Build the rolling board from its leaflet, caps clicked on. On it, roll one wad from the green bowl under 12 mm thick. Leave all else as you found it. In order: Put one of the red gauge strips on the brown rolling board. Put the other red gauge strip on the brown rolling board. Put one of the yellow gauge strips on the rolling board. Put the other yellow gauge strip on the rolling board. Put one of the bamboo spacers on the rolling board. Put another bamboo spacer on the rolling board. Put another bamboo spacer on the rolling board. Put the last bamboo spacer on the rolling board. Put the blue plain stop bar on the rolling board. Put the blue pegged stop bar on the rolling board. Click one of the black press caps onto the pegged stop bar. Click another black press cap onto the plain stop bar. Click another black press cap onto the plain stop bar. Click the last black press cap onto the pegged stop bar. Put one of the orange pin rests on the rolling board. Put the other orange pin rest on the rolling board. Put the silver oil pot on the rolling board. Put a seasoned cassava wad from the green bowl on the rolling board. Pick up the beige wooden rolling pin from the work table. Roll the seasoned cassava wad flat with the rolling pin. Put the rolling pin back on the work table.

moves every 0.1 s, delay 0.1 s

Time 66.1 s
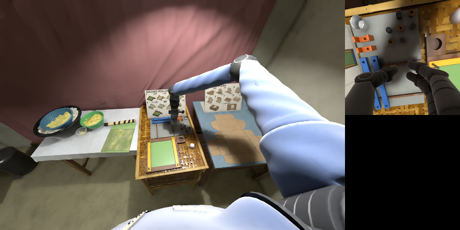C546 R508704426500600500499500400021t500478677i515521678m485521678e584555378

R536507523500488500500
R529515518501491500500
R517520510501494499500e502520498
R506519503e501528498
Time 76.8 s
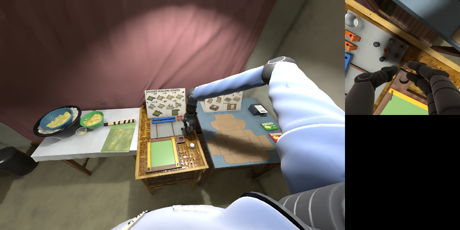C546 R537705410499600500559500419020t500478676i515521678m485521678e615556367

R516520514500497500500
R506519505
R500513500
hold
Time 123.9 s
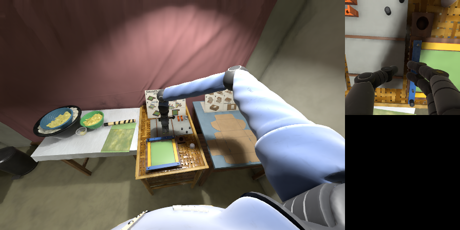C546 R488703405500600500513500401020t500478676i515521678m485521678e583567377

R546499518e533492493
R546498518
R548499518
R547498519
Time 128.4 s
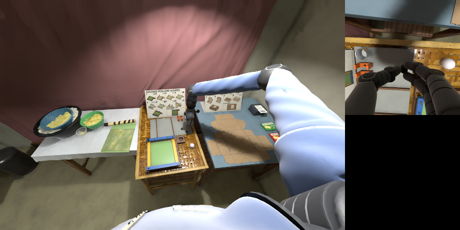C546 R532704416500600500514500401005t500485676i515513678m485512678e612563368

R464499459
R464498459
R465499459
R465499460
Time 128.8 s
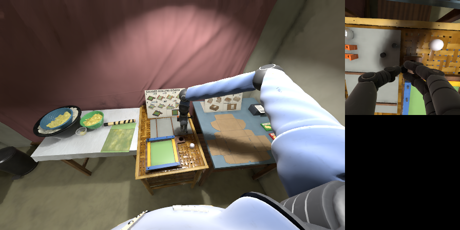C546 R519703401501600500513500401005t500485676i515513678m485512678e607564370

R465499460
R464499459e477508507
R464499459m500490496e473506508
R464499460
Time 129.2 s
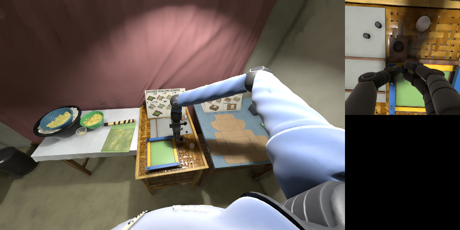C546 R502703382500600500513500401005t500485676i515513678m485512678e595567374

R465499460
R465499459
R465499459
R465499459e465510505
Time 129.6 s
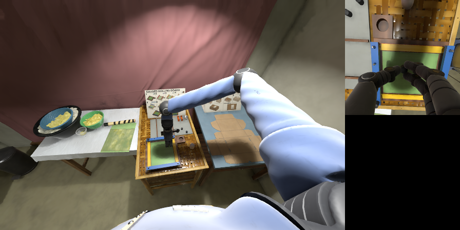C546 R487703365500600500513500401005t500485676i515513678m485512677e581572377

R465499460e461509504
R465499460e461510503
R465499459e460510502
R465499459
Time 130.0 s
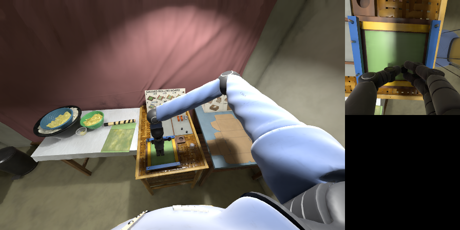C546 R472703348500600500514500401005t500485676i515513678m485512677e564576379

R464499460e455509499
R464499460e447493500
R471503466e454492499
R482510478e473503497
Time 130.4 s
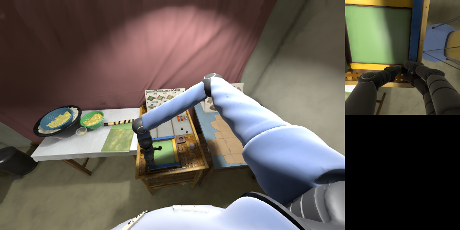C546 R457704332500600500514500401005t500485676i515513678m485512677e542575379

R492511489e491511497
R498505497
hold
R499499499
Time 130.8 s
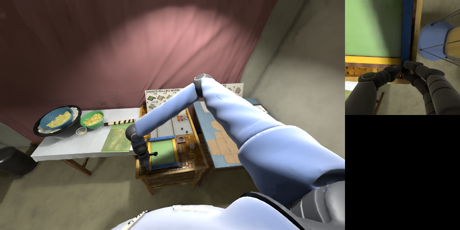C546 R455707328501600499513499401005t500485676i515513678m485512677e539578378

hold
hold
R500502497501500500500
R501506496
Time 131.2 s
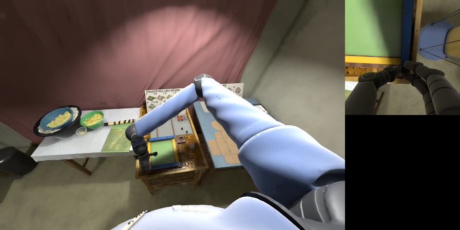C546 R454707328500600500513500401005t500485676i515513678m485512677e539578378

R500508497
R499508499
R499509499
R499511498
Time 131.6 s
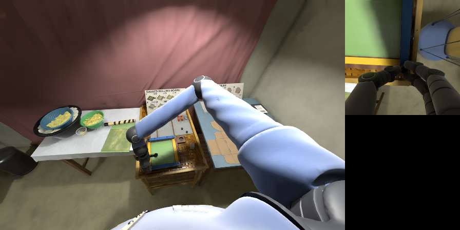C546 R455711327500600500514500401005t500485676i515513678m485512677e539581377

R500511499
R500512499i500490497m500490496
R499512499i500490497m500492497
R499509499
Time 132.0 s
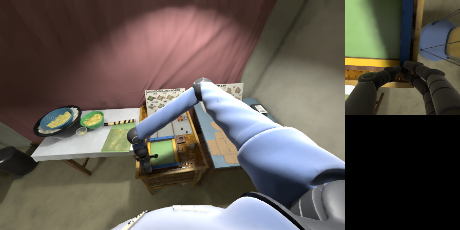C546 R454713328500600500514500401004t500485676i515512676m485510676e538583377

R499506499
R499501499
R499497499
R499495499
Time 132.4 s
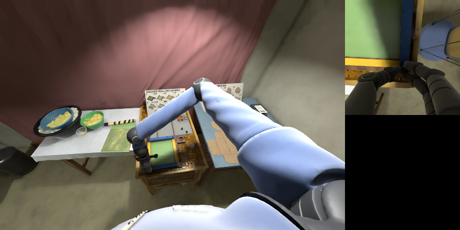C546 R455713327501600500514500401004t500485676i515513677m485511677e539582377

R499495499
R499495498
hold
hold
Rt500510496i500492497m500493497
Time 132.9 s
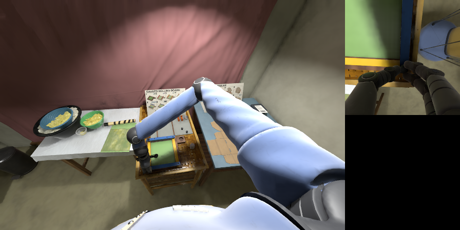C546 R455712327500600500513500401005t500484676i515513678m485511677e539582377

Rt500503499i500497499m500498499
Rt500499500i500501500m500501500
Rt500498500i500502500m500502500
R499497499t500497500i500503500m500503500
Rt500497500i500504500m500504500
Rt500496499i500506499m500506500
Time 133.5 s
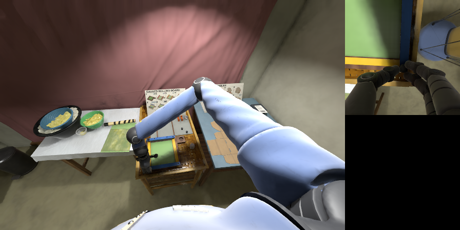C546 R455711327500600500514500401011t500481677i515516678m485514677e539582377

Rt500498500
Ri500503500m500504501
Rt500499500
R500498499
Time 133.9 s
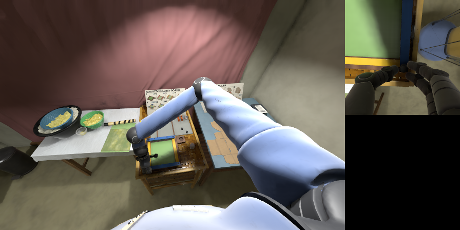C546 R455711327500600500514500401020t500479677i515521678m485520678e539582377

R500489499
R501480502i500499500e505484504
R510479515e519480506
R520485530e534480507
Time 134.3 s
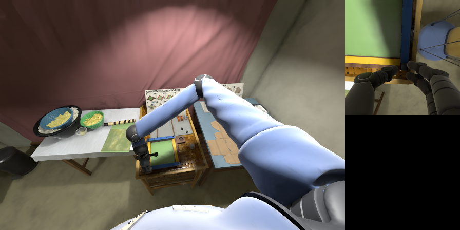C546 R457705330500600500514500401020t500478676i515521678m485520678e542576379

R527492539500500500500
R530497541
R530499542
R529499542
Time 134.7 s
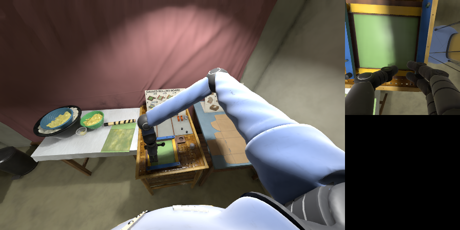C546 R467704345500600500514500401020t500478676i515520678m485520678e556571380

R528498542
R529498542e536488498
R529499542
R529499542
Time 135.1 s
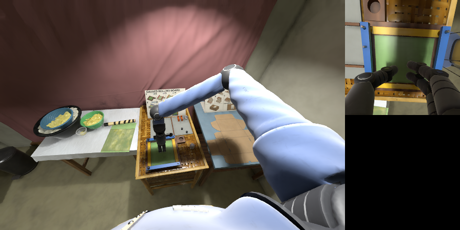C546 R482703366500600500514500401020t500478676i515520678m485520678e575566379

R530499542
R529498542
R529498542e526493495
R529499542e523493495
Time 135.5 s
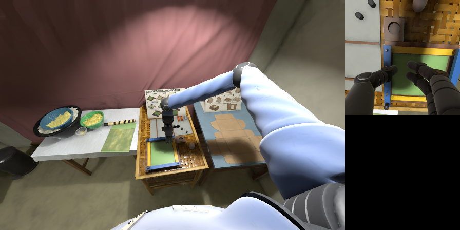C546 R494703384500600500514500401020t500478676i515520678m485520678e588563377

R529499541e521494495
R529498541501499500500e517494496
R529498542e516494496
R529498543
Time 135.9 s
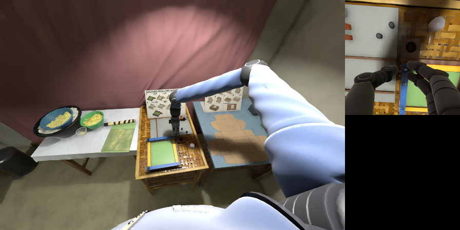C546 R507703403500600500515500401020t500478676i515520678m485520678e595559375

R529499542
R528501539
R524509534
R518518526
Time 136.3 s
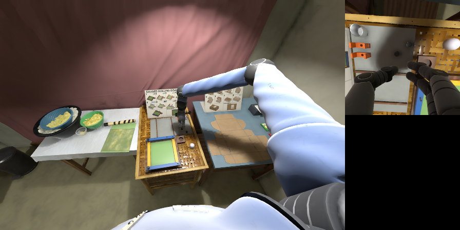C546 R520705420500600500515500401020t500478676i515520678m485520678e599560373

R510522515
R504520506
R500512500
hold
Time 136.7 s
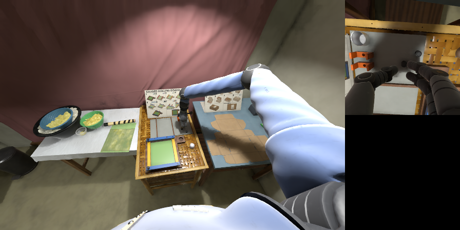C546 R523714424500600500515500401020t500478676i515520678m485520678e597565373

hold
hold
R498506499
R498514499499501500500e491510501
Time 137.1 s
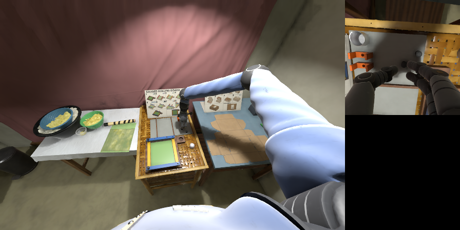C546 R522715424500600501515501401020t500478676i515520678m485520678e597566374

R498516499
R498514499
R499513498
R500510499
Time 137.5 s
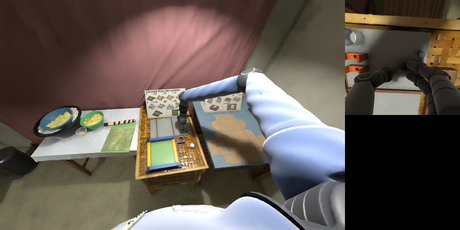C546 R522723424500600499514499401020t500478676i515520678m485520678e594570374

R500505498
hold
hold
Rt500504500i500496500m500495500
Ri500495500m500494500
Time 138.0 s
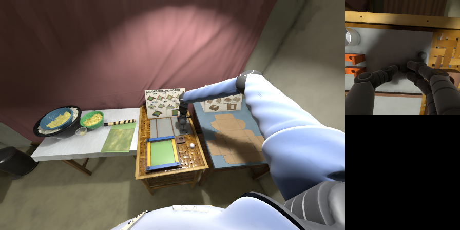C546 R522724424500600500514500401020t500478676i515520678m485520678e593572374

Rt500504500i500495500
Rt500504500i500495500m500494499
Rt500504500i500495500m500494500
Rt500499500i500498500
